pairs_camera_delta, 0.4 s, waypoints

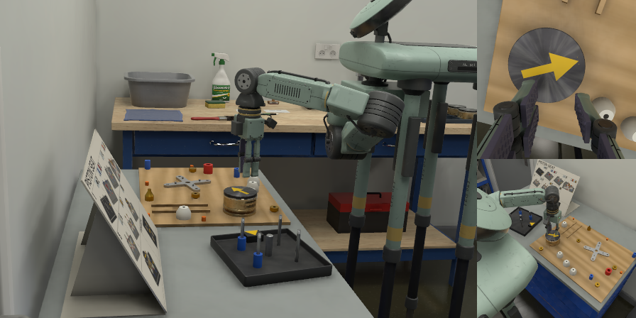R 22 26 1624, -5 97 25, -46 -24 86, 36. Base. Camera 1415, 5 -97 -25

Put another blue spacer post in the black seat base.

position x=-10 y=-34 z=+154 rotation rx=+0.7 ry=-1.9 rz=-0.4 | base forward=+0 left=+0 turn_left=+0.0
